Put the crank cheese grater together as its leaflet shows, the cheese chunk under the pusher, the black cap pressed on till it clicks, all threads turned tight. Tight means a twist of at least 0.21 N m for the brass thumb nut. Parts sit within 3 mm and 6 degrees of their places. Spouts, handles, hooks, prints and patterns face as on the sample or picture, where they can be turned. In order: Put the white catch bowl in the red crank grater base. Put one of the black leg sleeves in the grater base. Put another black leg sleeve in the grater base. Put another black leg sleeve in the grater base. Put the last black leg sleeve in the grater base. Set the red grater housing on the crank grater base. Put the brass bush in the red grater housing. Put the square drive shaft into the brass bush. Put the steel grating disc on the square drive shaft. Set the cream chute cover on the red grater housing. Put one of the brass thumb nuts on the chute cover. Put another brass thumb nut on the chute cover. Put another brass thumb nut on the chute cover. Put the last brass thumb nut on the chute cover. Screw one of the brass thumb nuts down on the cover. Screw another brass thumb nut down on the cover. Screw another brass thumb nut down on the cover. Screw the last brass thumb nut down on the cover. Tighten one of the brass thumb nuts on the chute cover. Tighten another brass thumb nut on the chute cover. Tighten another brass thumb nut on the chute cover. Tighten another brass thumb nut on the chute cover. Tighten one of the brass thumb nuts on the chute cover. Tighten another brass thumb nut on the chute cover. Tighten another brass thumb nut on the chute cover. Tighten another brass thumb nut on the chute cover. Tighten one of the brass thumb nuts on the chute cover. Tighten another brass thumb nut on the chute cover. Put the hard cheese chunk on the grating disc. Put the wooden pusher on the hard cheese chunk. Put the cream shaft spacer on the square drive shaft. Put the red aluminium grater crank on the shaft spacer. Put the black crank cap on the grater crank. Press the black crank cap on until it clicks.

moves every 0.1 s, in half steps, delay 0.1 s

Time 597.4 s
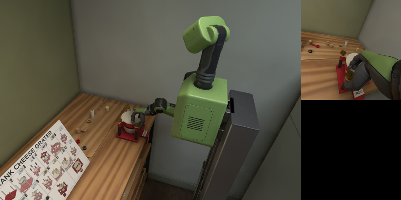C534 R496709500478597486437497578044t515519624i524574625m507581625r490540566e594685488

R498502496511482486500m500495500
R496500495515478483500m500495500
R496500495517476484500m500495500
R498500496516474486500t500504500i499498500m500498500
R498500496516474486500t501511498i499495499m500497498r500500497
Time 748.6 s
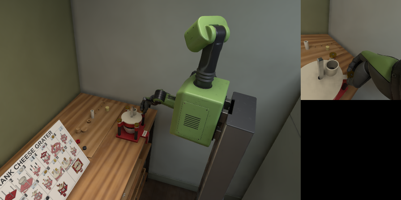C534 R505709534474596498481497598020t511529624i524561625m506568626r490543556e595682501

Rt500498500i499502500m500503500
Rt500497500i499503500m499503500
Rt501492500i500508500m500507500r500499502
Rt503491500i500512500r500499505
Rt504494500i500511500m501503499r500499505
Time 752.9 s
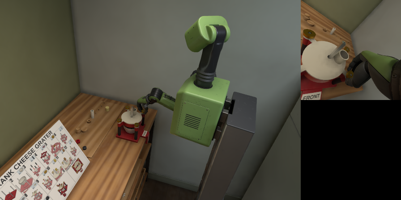C534 R505710534510599513433497574021t515528624i523563625m506565626r490540565e587685499

R503498503489528515500t503524492i499490497m500486495r500500497
R503498503491528516500t504527490i498489496m499484493
R505498502491528516500t506530488i498488495m499483492r500500497
R505498502490528518500i498489496
R507498503491528520500m499482492r500501497
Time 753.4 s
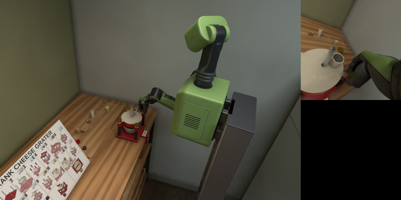C534 R505710534497600502458497591019t512529624i524560624m507565625r490540560e588684500

R507498503493526521500t509529488
R507500503492526523500
R508500501493524525500t511530489m498481492r500501499
R508500501496518520500
hold
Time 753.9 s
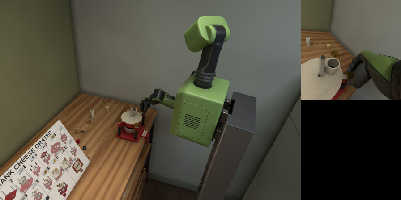C534 R505710534478598499477496597019t510529623i524559624m508566626r490542557e594682501

R506500501499504502500t513530488i498491496m497480491r500501499
hold
hold
Rt507516496i499495498m499489496
Rt499500500i500500501m501500500
Rt500498500i500501500m501501500r500499501
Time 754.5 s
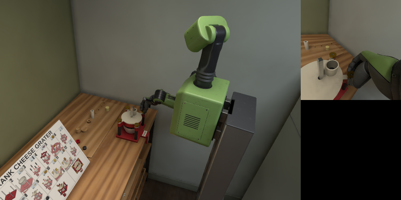C534 R505709534474596498481497598021t510528624i525561625m508568626r490543556e595682502

Rt500497500i500502500m500502500
R504500502t500497499i499503499m500503499
Rt501493500i500508500m500507499r500499502
Rt503492501i500512500m499506500r500499505
Rt504494501i499511500m499503500r500498506
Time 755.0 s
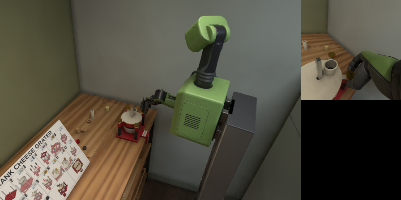C534 R506710534474597498482497598033t510522624i525568625m508574625r490542558e595681502

Ri499505500m499500500r500499506
Rt502500500m499500500r500500504
Rr500500503
hold
Rt501500500
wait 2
R498500499502492490500t500502500m500498500
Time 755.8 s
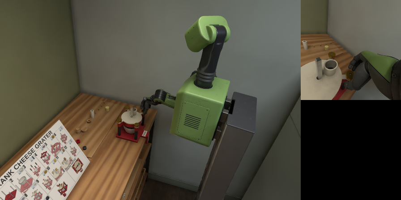C534 R506709534474597498482497598041t515519624i524575625m506575626r490540566e595681502

R496500498505484478500t501509499i499496500m500495499r500500499
R495500498507478475500t500503499i500499500m500498499r499500500
R495500498508476477500t501510499i500495500m500495499r500500498
R496500498509474480500t499497501i500500501m500501501r500500501
R498500499508474482500
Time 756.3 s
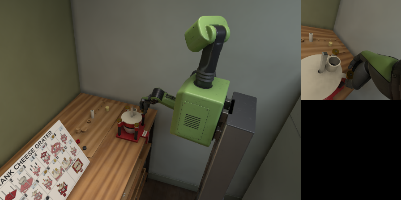C534 R505710534490599500467497594032t516525623i524573625m506571625r490540565e590684501

R498500499508474482500t499494500i500501500
R497500497510472482500t500497500m500501500
R497500497509470484500t500499500
R497500497510472487500
R497500497510472487500
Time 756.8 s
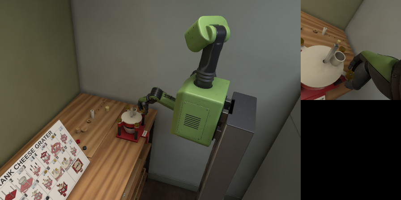C534 R505710534507599509441497581037t515521624i523572625m506573626r490540566e587685500

R500502496510470487500
R497500497512470488500
R499500497511474490500
R499500497507484494500
R501502498
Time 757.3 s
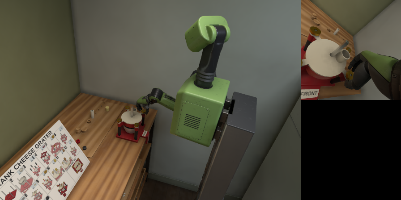C534 R505710534513597522423497563037t515521624i524572625m506573626r490540566e588685499

hold
R500500500500500500500
Rt500504500i500496500m500495500
Rt500505500
Rt500505500i500495500m500495500
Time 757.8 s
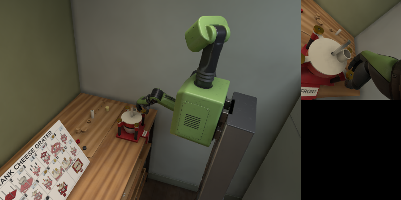C534 R505710534513597522422497562030t515524624i524569625m506569626r490540566e588685498

Rt500504500i500495500m500494500
Rt500504500i500495500m500495500
Rt500499500i500495500m500499500
R500500500500502500500i500498500m500500499
R500500500494512504500t501513497i499496499m500493497r500500499
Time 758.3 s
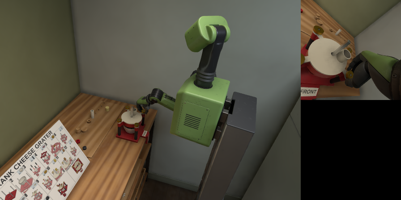C534 R505710534513597522422497563026t515524625i524564626m506566626r490540566e588685498

R502500501490522509500t502524493i499490497m499487495r500500497
R501498503488528512500t502524493
R501498503488530512500i499489496m499487495r500500497
R501498503490530513500r500500497
R503498503489530515500t504522493m500486495
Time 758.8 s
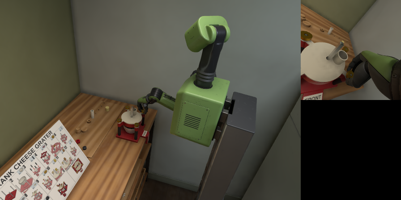C534 R505710534507599510440497580020t513528624i524561625m506565625r490540562e587685499

R503498503491528516500t505526491i498490497m500485494r500500497
R505498504491528516500t506529489i497489496m499483493
R505498502491528516500t507530488r500501497
R505500502492528518500r500501497
R507500503493526521500m500482492
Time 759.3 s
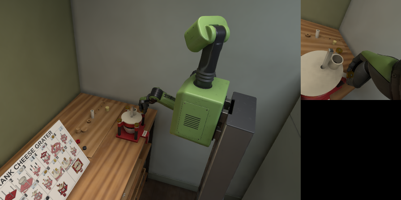C534 R505710534495600501460497592019t512529624i523560624m505565626r490541558e588685500

R509500504493526521500
R509500504492526523500t509529489m499481492r500501499
R510500502492522523500
R508500501495514515500t512530488r500502499
hold
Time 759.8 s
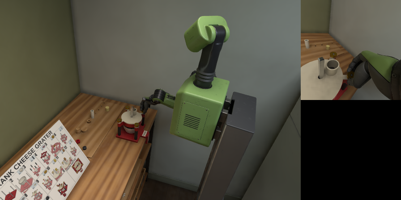C534 R505709534474597498480497598019t509529624i523560624m506567626r490542556e595682502

hold
Rt511523493i499493498m500484494
Rt504508498i499498499m500494498
Rt500499500i500501500m499500500
Rt500498500i500502500m499502500
Rt500497500i500502500m499503500
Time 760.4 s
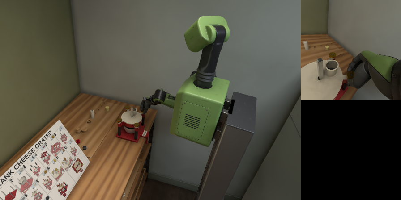C534 R505709534474596498482497598024t509527624i524562625m506568626r490543556e595682502

Rt500496500i499503500m500504500
Rt503491500i500511500m500507499r500498504
Rt504493500i500512500m500505499r500499505
Rt504496500i500510500r500499505
Ri500503500r500499506
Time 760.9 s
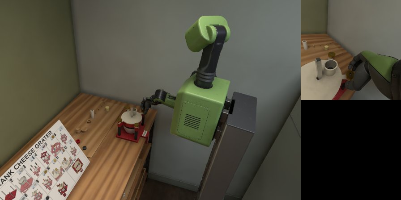C534 R506709534474597498482497598042t513519624i524576625m506575625r490542560e595681502

Rt502500500i500499500m500499500
Rr500499504
hold
hold
R500484500500504500500t500500501
R498464499502506501500
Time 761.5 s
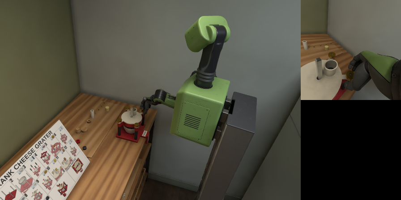C534 R506709534474597498482497598041t515518624i524575625m506575625r490540566e595681502

R484446497504500500500
R467436496505492498500
R447426492508482497500
R435418489512474497500
R432412486514468497500
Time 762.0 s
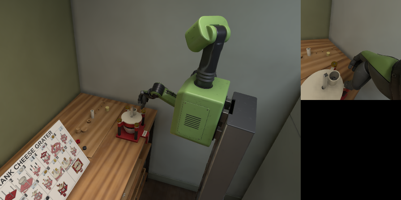C534 R497693533475597502475492597041t515518625i524575625m506575625r490540566e578685504

R437412484514468497500
R446418479515468496500
R454426475517466496500
R466448472516466494500
R478470471515468491500
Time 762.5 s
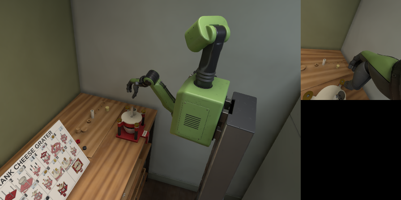C534 R484673529476597508450481584041t515518625i524575625m506575625r490540566e557685503

R488494467514468489500
R494514463513468486500
R502532460511468485500
R509544458509470484500
R518556458510470482500
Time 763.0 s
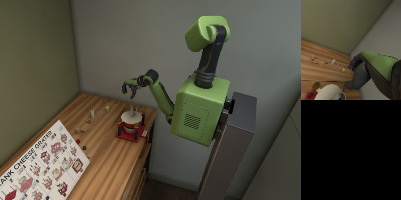C534 R481672520484598514425479563041t515518625i524575625m506575625r490540566e552688494

R524562456510468482500
R527562453508468482500
R530560452507470484500
R532560451509468484500
R534558452509468484500
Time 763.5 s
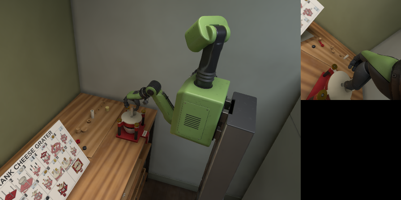C534 R489690507496598520407489535041t515518625i524575625m506575625r490540566e566695475

R534552456508472486500
R529546463507478490500
R519542478503486493500
R507536490
R501522498
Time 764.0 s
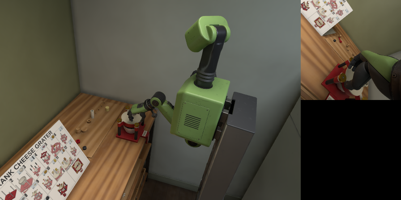C534 R496702499501597526401497515041t515518625i524575625m506575625r490540566e577695463

hold
hold
hold
hold
R497514501t500504499i500499500m500499500
R497526501t501509499i499497500m500496499r500500499
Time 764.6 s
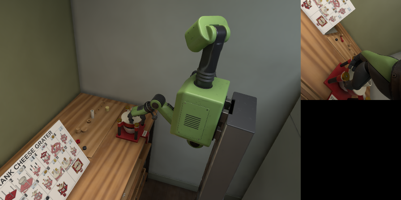C534 R496705499501597526401497515040t515519625i524575625m506574625r490540566e578695463

R499528502t500503500i500499500m500499500r500499500
R500522500t500506499i500497500m500497499r500500499
R500512500t500496500i500500501m500501500r500500501
Ri500500501
R500502500i500501500
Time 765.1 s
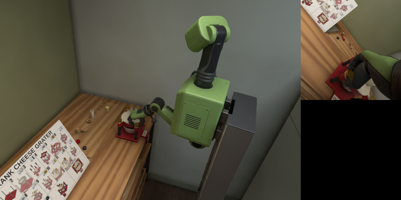C534 R496710499501597526401497515035t515522624i524573626m506572625r490540566e581695462

hold
Rt500504500i500493499m500497500
Ri500494500m500496501
R501500498502498501500t500504500i500495500
Rt500503500i500495500m500496500
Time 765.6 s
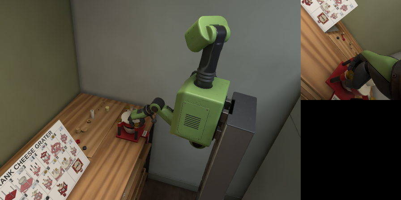C534 R496710499501597526401497514029t515525624i524567625m506569626r490540566e581695461

R500500500500500500500t500503500i500495500m500494500
Rt500503500i500495500
R500500500497502501500t500499500i500500499m500495500
R499500502492512503500t500506499i499496499m500497499r500500499
R501498503485522504500t501519495i498491497m500493496r500500497
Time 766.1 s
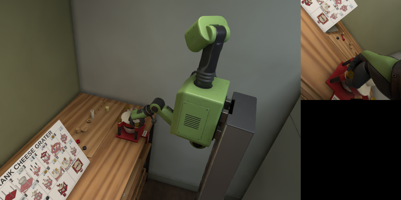C534 R496710499500597525401496516025t515525624i524564625m506565626r490540566e581695461

R500498504481526505500t502523493i498489497m500491495
R498498504481528505500m500490495r500500497
R500498504482528505500t503523492i498487496m500488495r500500497
R500498504483528508500t504526491i498487496m499486495
R502498505483528508500t506529489i498486495m499485494r500500497
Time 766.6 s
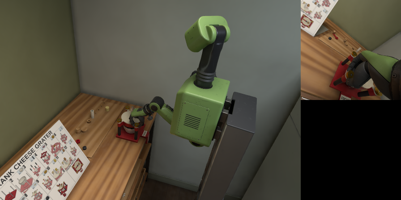C534 R496710499500600508408496540020t513528624i524561625m507565625r490540562e581695465

R502498505483528510500t507530489m499484494
R501498507484528511500m499484493r500501497
R504498506484528511500t508530488r500501497
R504500506484528512500
R504500506484528512500
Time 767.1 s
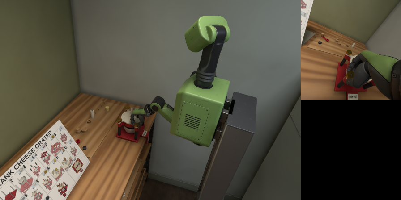C534 R496710499491599494422496562019t511528624i524559625m507565625r490541557e583694467

R506500507483528514500t511530488r500501499
R506502507485526515500
R506502507490516509500
Rt513531488m498483493r500501500
hold
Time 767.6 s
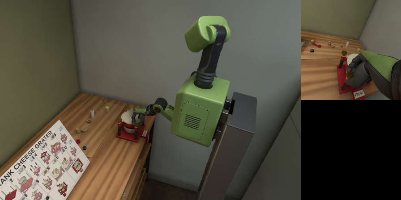C534 R496710499478597486435496576019t511528624i524559625m507566625r490542556e588693468

R505502504498502499500
Rt510523492i498492497m499487495
Rt503508498i499497499m500495499
Rt499499500i500501500m500501500
Rt499498500i500502500m500502500
Rt500497500i500503500m500503500
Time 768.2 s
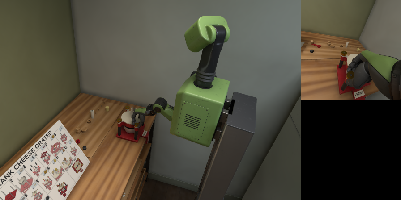C534 R496709499478597486435496576023t511526624i524561625m507567625r490543556e588693468

Rt500497500i500503500m500504500
R502502501500500500500t502492500i500513500m500511501r500498504
Rt503494500i500514499m499512500r500499505
Ri499511500m499512501r500499505
Rt502499500i499503500m499509500r500499505
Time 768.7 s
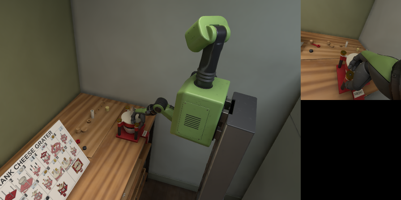C534 R496710500478596486436496577044t513518624i524576625m506578625r490542561e589693469

Ri499499501m500505501r500499505
Rt501500500i500498500
hold
Ri500499500m500501501
Rm500500501
R498502499501498498500t500502500i500498500m500498501
R498502499506490492500m500496500
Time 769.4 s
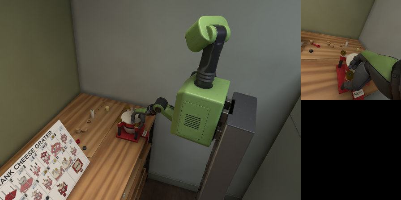C534 R496709500478597486436496576045t515518624i524575625m506581625r490541566e588693469

R497502497512480488500m500495500
R496502494515474485500m500495500
R496502494515474485500m500495500
R497502497515474487500t501501500i500499500m500499500
R497500497516472488500t501508499i499495499m500497499r500500499
